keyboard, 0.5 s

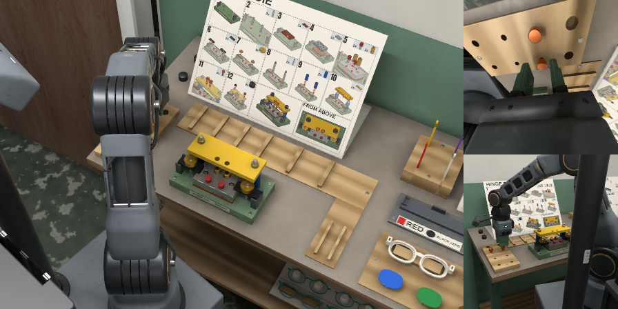R -174 1088 975, 0 100 0, 49 0 87, 31. Base. Camera 1152, 1 78 62, 100 -1 0

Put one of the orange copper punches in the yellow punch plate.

> d2 f17 w1
